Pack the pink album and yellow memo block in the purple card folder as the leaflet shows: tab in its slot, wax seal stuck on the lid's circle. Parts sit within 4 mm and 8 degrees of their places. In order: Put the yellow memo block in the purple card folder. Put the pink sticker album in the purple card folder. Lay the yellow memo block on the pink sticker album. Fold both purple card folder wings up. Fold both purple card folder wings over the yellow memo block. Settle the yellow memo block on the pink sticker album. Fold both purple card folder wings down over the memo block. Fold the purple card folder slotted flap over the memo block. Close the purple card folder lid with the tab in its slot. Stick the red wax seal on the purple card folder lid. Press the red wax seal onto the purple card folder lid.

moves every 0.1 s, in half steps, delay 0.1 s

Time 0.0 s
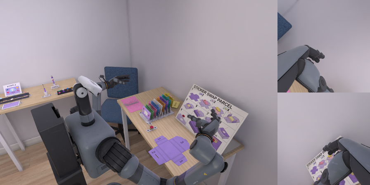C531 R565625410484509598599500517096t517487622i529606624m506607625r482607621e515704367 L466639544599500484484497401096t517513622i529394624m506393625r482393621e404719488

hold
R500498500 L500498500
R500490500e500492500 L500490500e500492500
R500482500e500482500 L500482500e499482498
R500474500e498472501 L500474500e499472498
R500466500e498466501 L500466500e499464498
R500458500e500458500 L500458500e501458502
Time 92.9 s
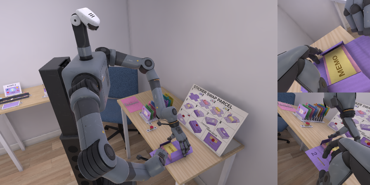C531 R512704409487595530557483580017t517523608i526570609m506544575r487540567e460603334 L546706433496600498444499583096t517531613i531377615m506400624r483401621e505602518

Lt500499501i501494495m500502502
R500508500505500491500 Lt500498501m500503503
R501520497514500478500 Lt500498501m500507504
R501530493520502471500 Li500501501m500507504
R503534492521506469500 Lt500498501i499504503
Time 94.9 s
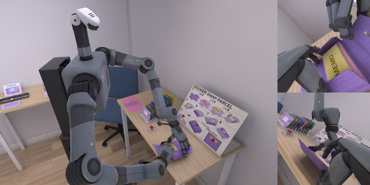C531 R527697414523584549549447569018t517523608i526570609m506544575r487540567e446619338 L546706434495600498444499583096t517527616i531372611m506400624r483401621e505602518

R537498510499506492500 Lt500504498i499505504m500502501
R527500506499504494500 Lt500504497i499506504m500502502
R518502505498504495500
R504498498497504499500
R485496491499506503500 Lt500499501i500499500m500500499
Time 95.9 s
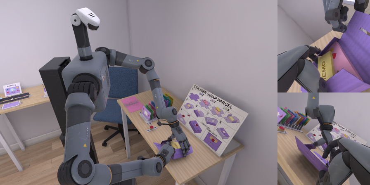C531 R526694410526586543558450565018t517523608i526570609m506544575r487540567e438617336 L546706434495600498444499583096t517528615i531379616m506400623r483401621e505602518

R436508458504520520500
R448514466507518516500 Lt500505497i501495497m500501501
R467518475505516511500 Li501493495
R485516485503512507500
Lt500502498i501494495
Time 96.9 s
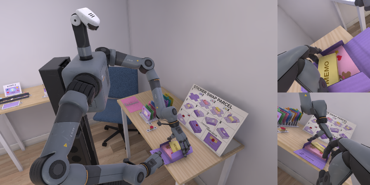C531 R510697399519588543577459549018t517523608i526570609m506544575r487540567e421612334 L546706433496600498444499583096t517531613i531373612m506400624r483401621e505602518

Li500502501
Lt500498502i500499499
Li500501501
hold
hold
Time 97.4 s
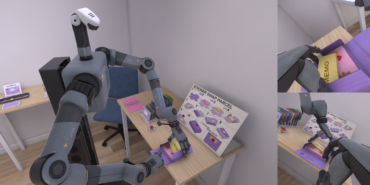C531 R510697399519588543577459549018t517523608i526570609m506544575r487540567e421612334 L546706433496600498444499583096t518526616i531374613m506401625r483401621e505602518

Lt499505497i499504502
Li499504503m500502501
Lt499505496i499504502
Lt500504497i500502501
Li500499500m500502500
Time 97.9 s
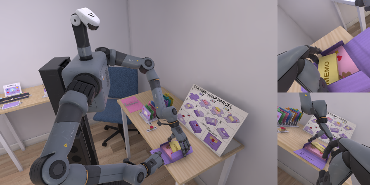C531 R510697399519588543577459549018t517523608i526570609m506544575r487540567e421612334 L546706433496600498444499583096t517529614i531378616m506401625r483401621e505602518

Lt500500501
Rt500499502i500502503m500500501 Li500498499m500501500
Rt500492510i501510512m500502515 Lt500499500i500497498
Rt500479515i502524515m500516535 Lt499504497
Rt500471512i503530510m500548545
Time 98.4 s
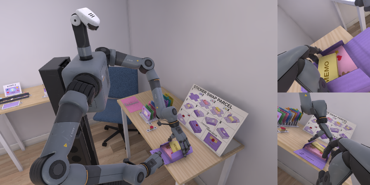C531 R510697399519588543577459549022t517521611i526574614m506543580r487540567e421612334 L546706434496600498444499583096t518526616i531376614m506400624r483401621e505602518

Rt500474504i502520503m500558532 Lm500502501
Rm500541512 Lt500499501i500502501
Rt500493499i500504499m500522501 Lm500503501
Rm500509499 Li500502501
Lt500501500i500502502
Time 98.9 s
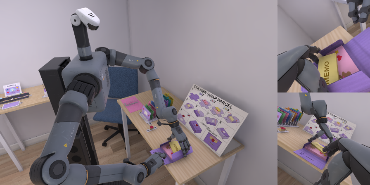C531 R510697399519588543577459549096t517489622i529604624m506602625r487540567e421612334 L546706433496600498444499583096t517529614i531376614m506401624r483401621e505602518

Rt500499500 Lt500502499i500506504
R508500514489502505500 Lt499504497
R516498530478506510500 Lt499507495
R520496539473508514500 Li500500501m500502501
R520496539470510516500 Lt500501500i500496498
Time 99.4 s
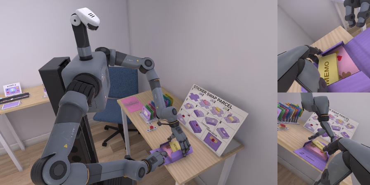C531 R511697402517592536579466551096t517487622i529605624m506607624r487540567e421614335 L546706433496600498444499583096t517531613i531381617m506401625r483401621e505602518

R521494539469510514500 Lt500499501i501493495
R521496537471508513500 Li501491494
R521498537472508515500 Lt500502499i501495497m500502500
R519500538472510515500 Lt500501499i500501501
R517510534474508511500 Li500505503
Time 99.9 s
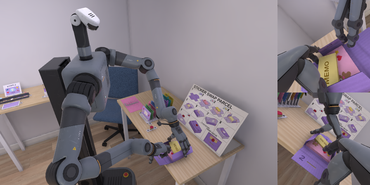C531 R516697412505600509586491550096t517487622i529605624m506607624r487540567e429624340 L546706433496600498444499583096t517530614i532371611m506401625r483401621e505602518

R516524530480506509500 Li499506504
R511530519489502505500 Li499508505m500501500
R506528508496500502500 Lt500499501i499508505
R503518501 Lt500498502m500502501
R500506500500500500500 Lt500497502i500501500
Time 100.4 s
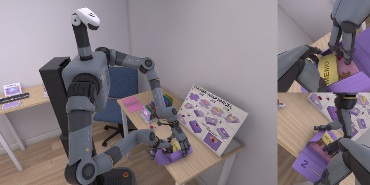C531 R519703418498600494589505546096t517487622i529605624m506607624r487540567e437634347 L546706434496600498444499583096t517531613i531380617m506400624r483401621e505602518

hold
Lt499504497i501493496m500500501
Lt499505497i501493496
Li501493496
Lt500502498i501495496m500501500
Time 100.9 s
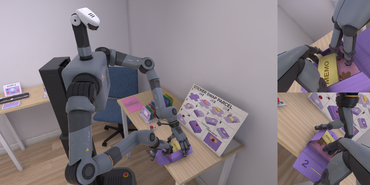C531 R519703418498600494589505546096t517487622i529605624m506607624r487540567e437634348 L546706434496600498444499583096t517530614i531375614m506400625r483401621e505602518

Li501497498
Lt500502498i500502501
Li500504503m500502501
R502502499 Lt500498502i499507505
R502504499 Li499508505m500503501
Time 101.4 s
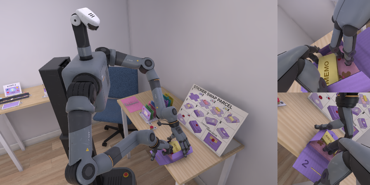C531 R519703418498600494589505546096t517487622i529605624m506607624r487540567e437634347 L546706434496600498444499583096t517533611i531374612m506400624r483401621e505602518

R500504500 Lt500497502i499510506m500503501
R499504498 Lt500499501
R497504497m500500501 Li500501500
R497504497 Li501494496
R497504497m500499501 Lt500502499i502488492
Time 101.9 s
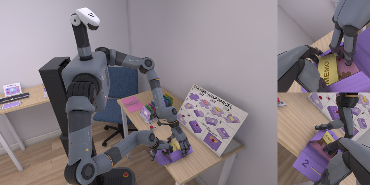C531 R519703417499600494588504546096t517487622i529605624m506608624r487540567e436634347 L546706433496600498444499583096t517528615i530383618m506401625r483401621e505602518

Li501488492
Rm500497500 Lt499504497i500496497
Li500503502
Lt499504497i499505504
Rm500497501 Lt500501499i499506504m500503500
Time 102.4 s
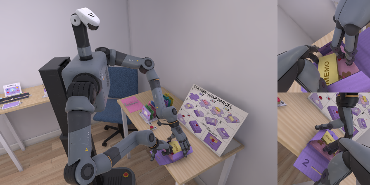C531 R518703417499600494588504546096t517487622i529605624m506608624r487540567e436634347 L546706433496600498444499583096t517531613i531372611m506401625r483401621e505602518

Li499506504
Rm500496501 Lt500499501i499506504m500502500
Lt500498502i499506504
Lt500496503
R499506498501500497500 Lt500497502i500501500m500502501
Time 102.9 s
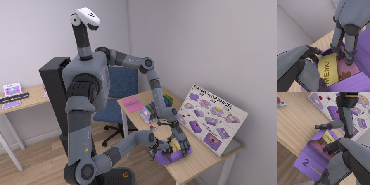C531 R518703417499600494588504546096t517487622i529605624m506608624r487540567e436634347 L546706433496600498444499583096t517530613i531379616m506401624r483401621e505602518

R497512497508500488500m500496501 Li501495497
R494516496511500480500 Lt500501499i501494496m500503502
R491518495512500477500 Lt500502499i501494496
R491516495512500482500 Lt500503498i501494496
R494510496 Lt500504497
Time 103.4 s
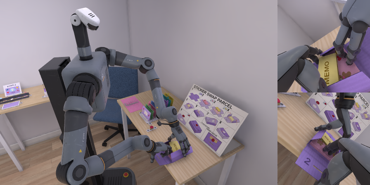C531 R518706417512599501588489546096t517487622i529605624m506606625r487540567e426635349 L546706433496600498444499583096t517528615i531378616m506401625r483401621e505602518

R497506497m500498501 Lt499505496i500494496m500502500
R497504497 Lt500502499i500501501m500502499
R497504497 Lt500499501i500503502m500501498
Rm500498500 Lt500497502i499505503
Lt500498501i499506504
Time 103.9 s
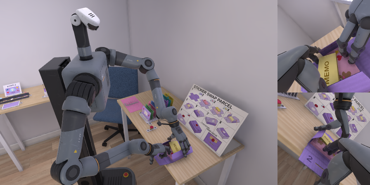C531 R517707416516599504587484546096t517487622i529605624m506608625r487540567e422636351 L546706434496600498444499583096t517530613i531374613m506401624r483401621e505602518

Rm500497500 Li499506504m500502501
Lm500503502
R499502498 Lm500504503
Lt500499501i500497498m500505504
Ri500502499
